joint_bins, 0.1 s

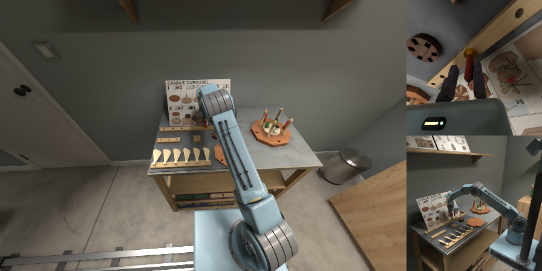R joints -22 54 -18 69 -4 71 13, 686 142 76, 0 -1 -100, 50 87 -1, 29. Torso joints 494. Base. Camera 19 181 661, 68 -3 -73, -5 -100 0

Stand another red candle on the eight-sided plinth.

128 128 128 128 128 128 128 104 128 128 128 128
